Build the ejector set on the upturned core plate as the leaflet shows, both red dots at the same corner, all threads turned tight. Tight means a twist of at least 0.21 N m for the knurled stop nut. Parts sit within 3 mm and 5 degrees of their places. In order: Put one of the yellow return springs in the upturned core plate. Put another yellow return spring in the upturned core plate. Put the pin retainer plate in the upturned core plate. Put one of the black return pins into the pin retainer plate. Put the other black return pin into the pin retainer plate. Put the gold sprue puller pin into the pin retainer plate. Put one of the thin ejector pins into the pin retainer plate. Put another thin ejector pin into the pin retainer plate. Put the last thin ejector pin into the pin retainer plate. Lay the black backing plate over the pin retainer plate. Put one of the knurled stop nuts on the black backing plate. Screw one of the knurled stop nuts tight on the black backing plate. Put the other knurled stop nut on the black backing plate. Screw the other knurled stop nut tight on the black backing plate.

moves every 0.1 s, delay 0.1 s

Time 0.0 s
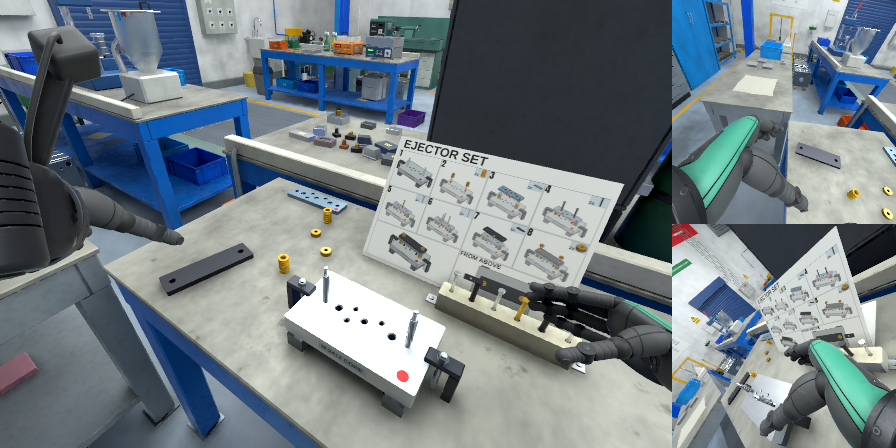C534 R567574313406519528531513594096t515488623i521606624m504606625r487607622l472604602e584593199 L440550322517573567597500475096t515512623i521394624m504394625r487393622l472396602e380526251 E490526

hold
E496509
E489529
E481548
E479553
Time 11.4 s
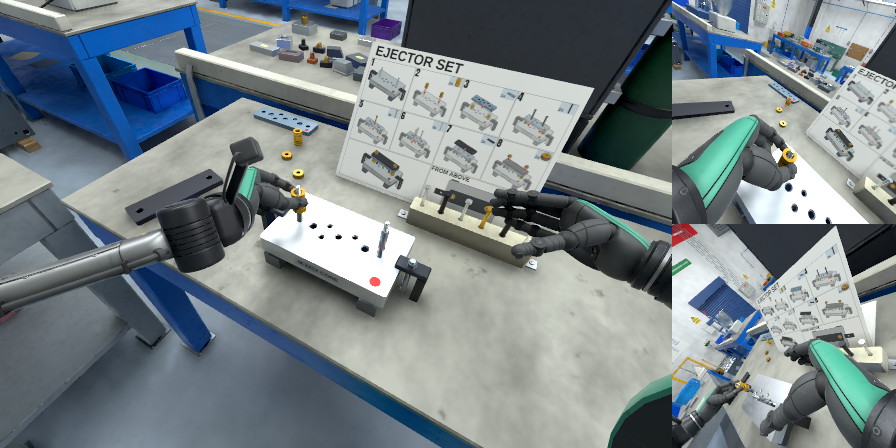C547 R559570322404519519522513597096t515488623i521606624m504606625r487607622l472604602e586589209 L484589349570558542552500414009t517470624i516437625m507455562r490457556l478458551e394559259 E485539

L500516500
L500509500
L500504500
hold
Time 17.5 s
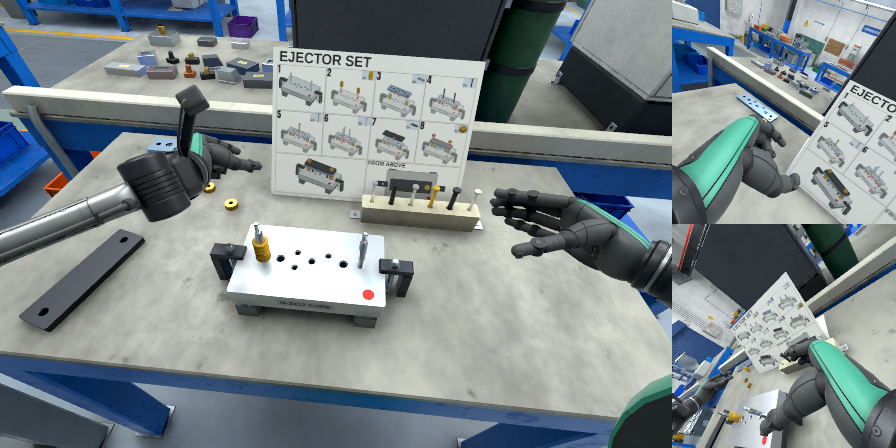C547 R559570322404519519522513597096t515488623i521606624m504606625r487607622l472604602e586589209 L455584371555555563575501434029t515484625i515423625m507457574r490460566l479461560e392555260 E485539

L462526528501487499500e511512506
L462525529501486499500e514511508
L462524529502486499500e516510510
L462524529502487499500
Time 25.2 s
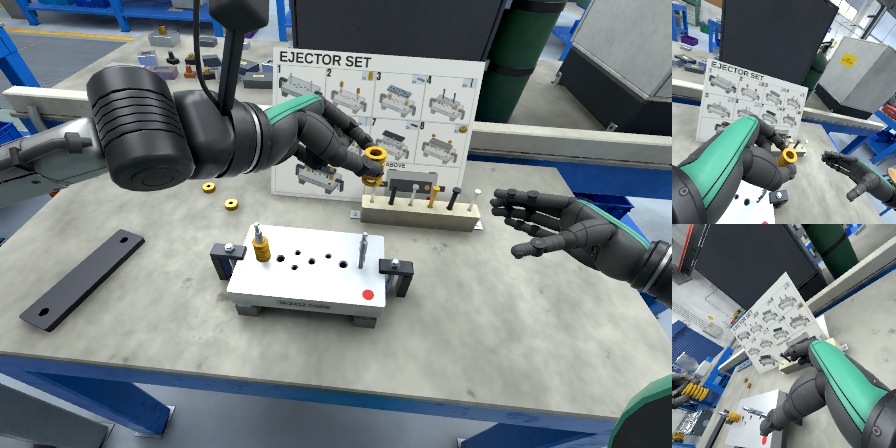C547 R559570322404519519522513597096t515488623i521606624m504606625r487607622l472604602e586589209 L510555324585552498497501400009t516470624i516436625m507455563r490457556l478458551e393546264 E485539

L499553501499506500500e499521493
L499540501500504500500e500515494
L499521500500502500500e500507497
L500505500
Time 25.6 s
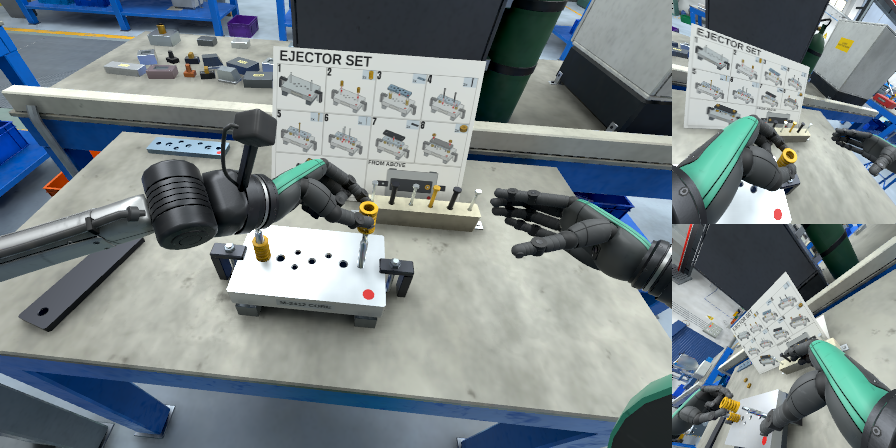C547 R559570321404519519522513597096t515488623i521606624m504606625r487607622l472604602e586589209 L510572324585552492490500400009t516470624i516436625m507455563r490457556l478458551e393552261 E485539

hold
hold
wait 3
L501503501501500500500
L502507502
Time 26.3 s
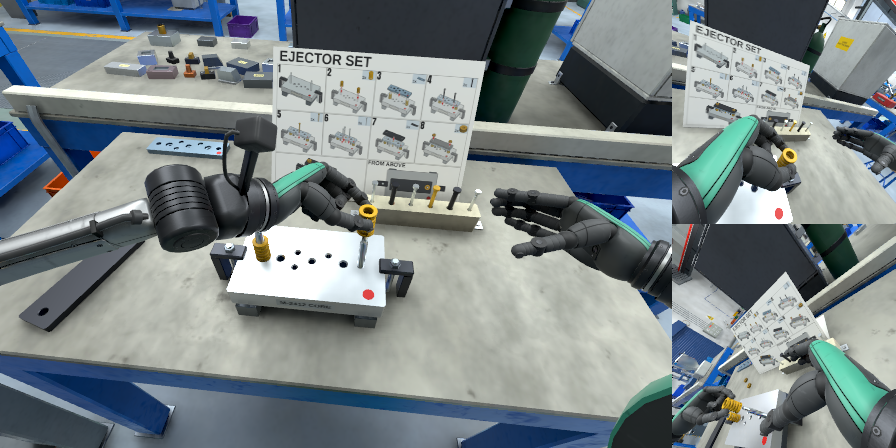C547 R559570321404519519522513597096t515488623i521606624m504606625r487607622l472604602e586589209 L510572324585552492490500400009t516470624i516436625m507455563r490457556l478458551e393552262 E485539

L501509501501500500500
L501510500
L500516500
L500522500
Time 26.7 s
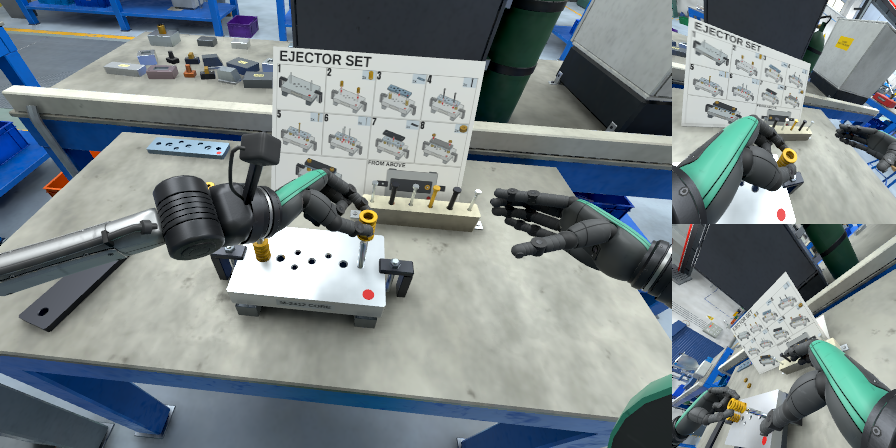C547 R559570321404519519522513597096t515488623i521606624m504606625r487607622l472604602e586589209 L511576325585552492490501400009t516470624i516436625m507455563r490457556l478458551e394555261 E485539

L500525500
L500524500
L500524500
L500523500
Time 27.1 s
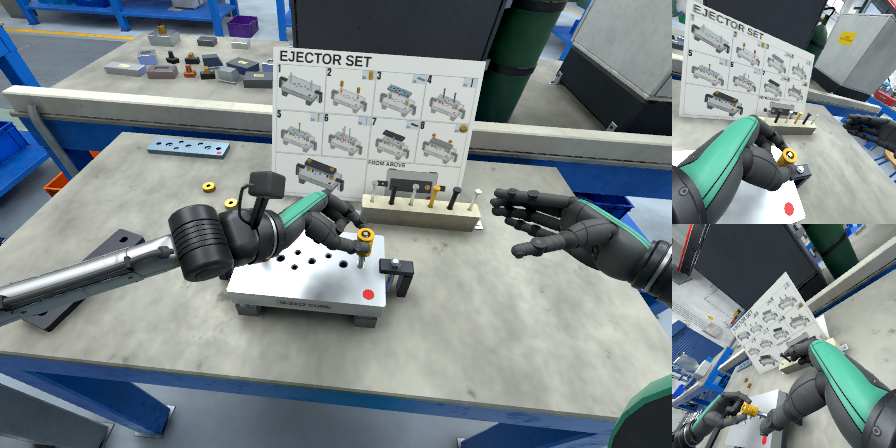C547 R559570321404519519522513597096t515488623i521606624m504606625r487607622l472604602e586589209 L511587325585552492490501400009t516470624i516436625m507455563r490457556l478458551e395561259 E485539

L500518500e502505498
L500511500e501502500
hold
hold
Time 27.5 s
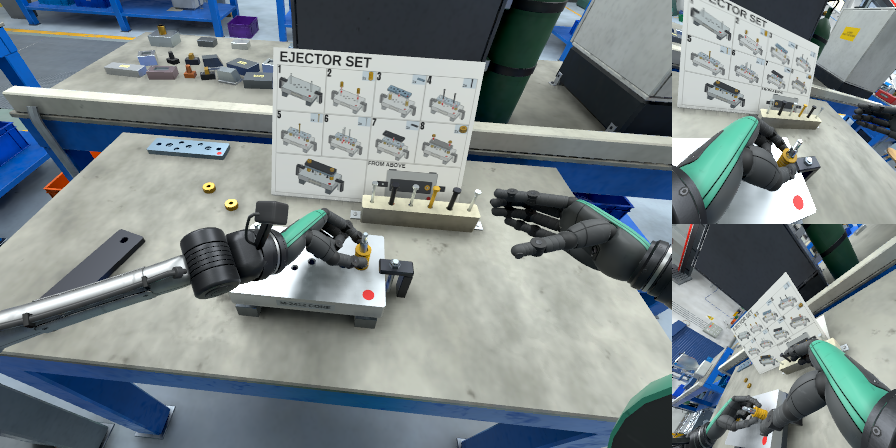C547 R559570321404519519522513597096t515488623i521606624m504606625r487607622l472604602e586589209 L511594325585552492490501400009t516470624i516436625m507455563r490457556l478458551e396563259 E485539

L500499500
hold
Lt501487496i501513496
Lt500496499i500504499
Lt500501500i500499500
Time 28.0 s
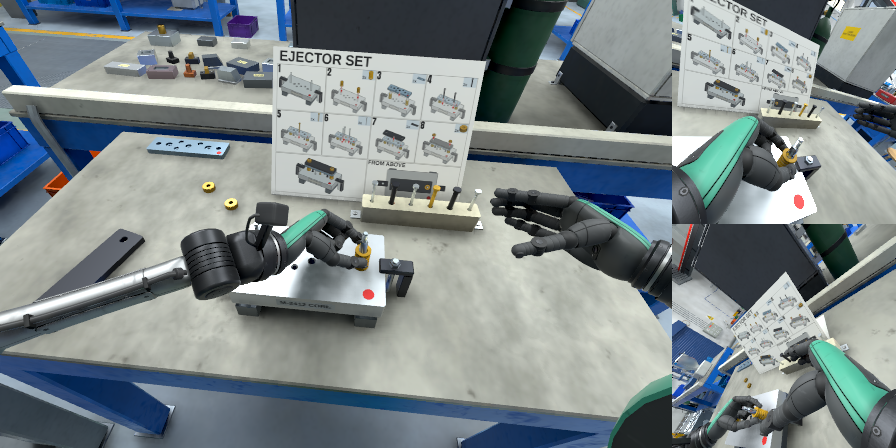C547 R559570321404519519522513597096t515488623i521606624m504606625r487607622l472604602e586589209 L511594325585552492490501400010t516470624i515436625m507455563r490457556l478458551e396563259 E485539

Lt500501500i501499500
Lt501502500i501499500
Lt500502500i500498500
Lt500506500i500494500m500501502r500501501l500501501
